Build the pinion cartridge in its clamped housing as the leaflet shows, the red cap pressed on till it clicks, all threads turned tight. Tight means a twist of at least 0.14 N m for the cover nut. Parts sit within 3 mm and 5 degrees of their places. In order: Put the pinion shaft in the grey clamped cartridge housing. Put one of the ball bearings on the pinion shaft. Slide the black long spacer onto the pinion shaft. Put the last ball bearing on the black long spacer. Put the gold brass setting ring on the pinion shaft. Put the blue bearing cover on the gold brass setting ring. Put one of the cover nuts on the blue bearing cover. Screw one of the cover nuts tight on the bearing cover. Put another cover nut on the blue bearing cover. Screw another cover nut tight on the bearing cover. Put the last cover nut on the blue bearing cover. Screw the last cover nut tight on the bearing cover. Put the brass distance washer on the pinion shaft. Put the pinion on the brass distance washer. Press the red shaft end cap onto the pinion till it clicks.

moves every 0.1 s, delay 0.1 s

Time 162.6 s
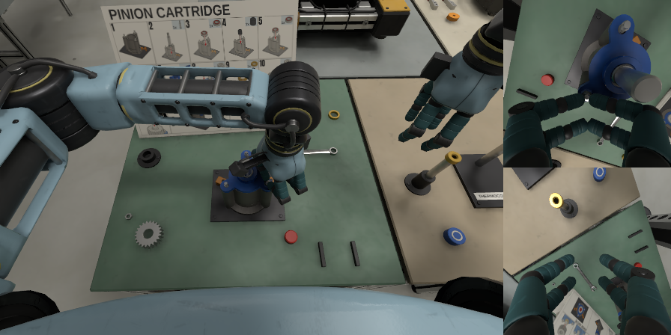C561 R570581312499600500451500413034t519475631i519525631m481525631r481475631e623545259 L512609302499600500457499590004t519510609i519489609m481494609r481508609e435557301

L500500489500561500500t500490493i500515489m500512489r500488489
L499500488500568500500t500487489i500519483m500517484r500484485
L496500488500570500500m500515486
L494500489500570500500r500486487
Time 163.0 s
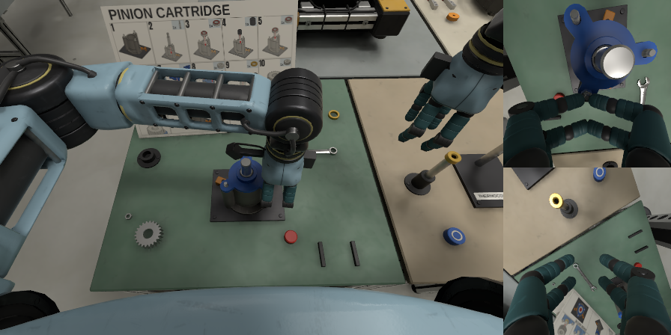C561 R570582312499600500451500413034t519475631i519525631m481525631r481475631e622545259 L512609299500600500522500598004t519509609i519489609m481496607r481506607e435556301

L492500490500570500500
L491500492500570500500i500519483
L489500494500570500500
L489500496500567500500
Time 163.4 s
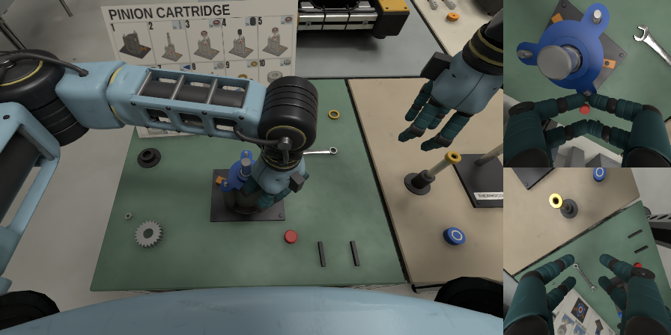C561 R570581312499600500451500413034t519475631i519525631m481525631r481475631e622545259 L510610296500600501585500552003t519509609i519490609m481496607r481505607e434555302

L491500498500548500500
L495500500499527500500
hold
hold
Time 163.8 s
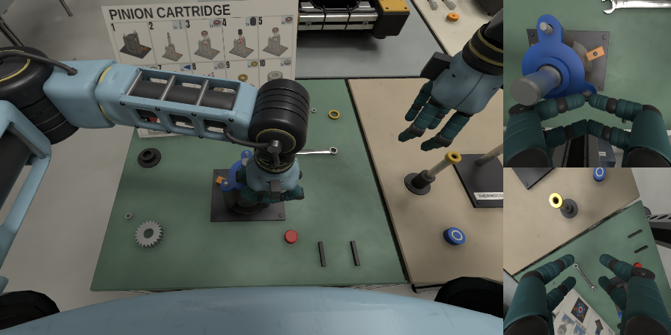C561 R570581312499600500451500413034t519475631i519525631m481525631r481475631e623545259 L508610295500600500600500502003t519509609i519490609m481496607r481505607e431554302

hold
hold
L500500500500497500500t500493495i500511492m500508494r500492494
L501500501500491500500t500501500i500501500m500499500r500499500
L504500501500472500500t500502500i500498500m500498500r500502500
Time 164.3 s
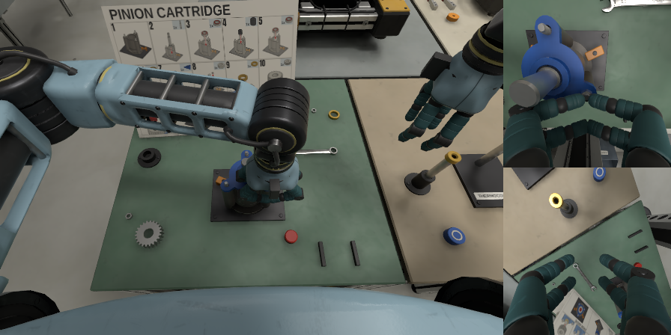C561 R570581312499600500451500413034t519475631i519525631m481525631r481475631e623545259 L508610295500600500600500502003t519509609i519490609m481495607r481506607e431554302

L507500503501452500500t500505500i500495500m500496500r500504500
L509500504501437500500m500497499r500504499
L509500505500430500500i500496500
L507500506500428499500i500499500m500495500r500504500
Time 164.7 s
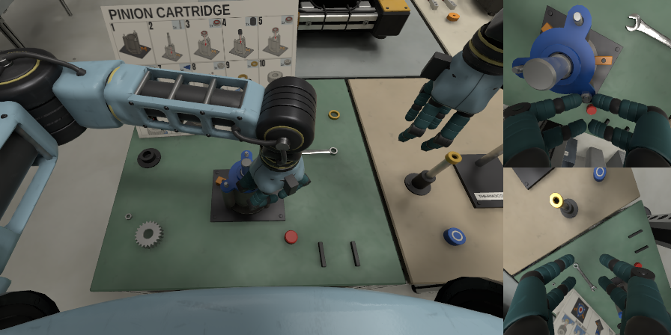C561 R570582312499600500451500413034t519475631i519525631m481525631r481475631e623545259 L510610296499600500585500552011t519513609i519486609m481492608r481510607e433554301

L506500507500428499500m500495501r500503501
L503500509500428500500i500501500r500503502
L501500510500428500500m500498501
L499499511501428500500m500499501
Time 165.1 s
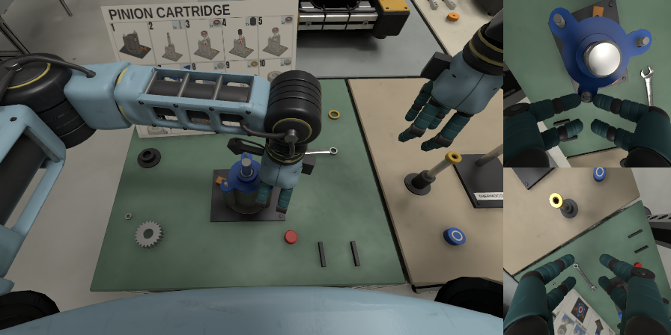C561 R570581312499600500451500413034t519475631i519525631m481525631r481475631e623545259 L512610299500600500520500598012t519514609i519485609m481487608r481513608e435556301

L497499510501432500500
L497499507500451500500
L498500503500473500500
hold
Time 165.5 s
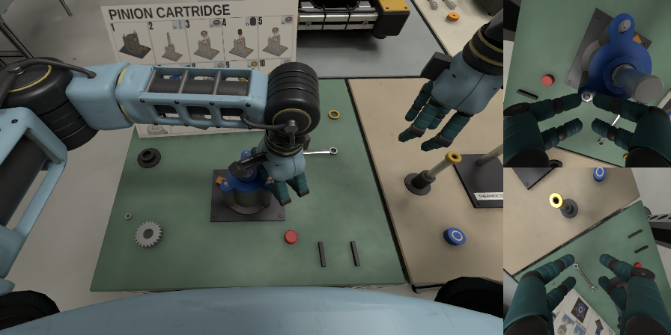C561 R570581312499600500451500413034t519475631i519525631m481525631r481475631e623545259 L511610302500600500452500588012t519514609i519486609m481486609r481513609e435557301

L499500499
hold
hold
L499499499500502500500t500495500i500505500m500505500r500495500
L499499499500503500500
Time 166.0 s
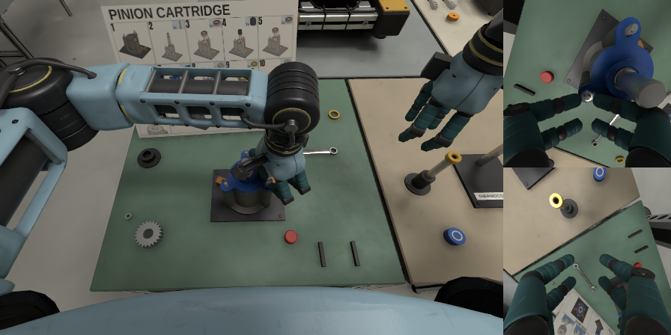C561 R570581312499600500451500413034t519475631i519525631m481525631r481475631e623545259 L511610302500600500448500585012t519514609i519486609m481486609r481513609e435557301

L499499498500505500500t500495500i500505500m500505500r500495500
L500500498500505500500t500495500m500505500r500495500
L500500498500505500500t500501500i500499500m500505500r500495500
L500501497500508499500t500498498i500504497m500503498r500497498
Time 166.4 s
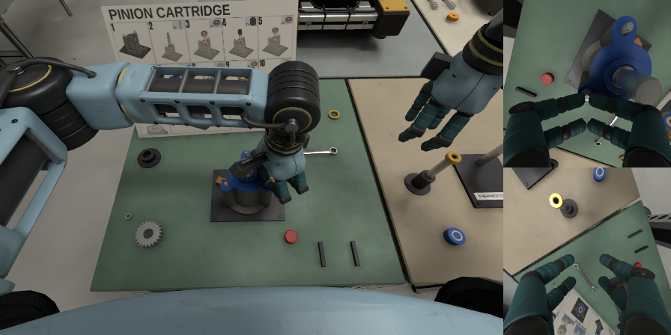C561 R570581312499600500451500413034t519475631i519525631m481525631r481475631e623545259 L511609302499600500453500588003t519509610i519490610m481492609r481507609e435557301

L500501494500525499500t500493494i500511491m500508492r500492492
L501500491500546500500t500489491i500517486m500514486r500486486
L500500489500561500500t500488490i500518484m500515485r500485485
L498500488500568500500m500514487r500486487
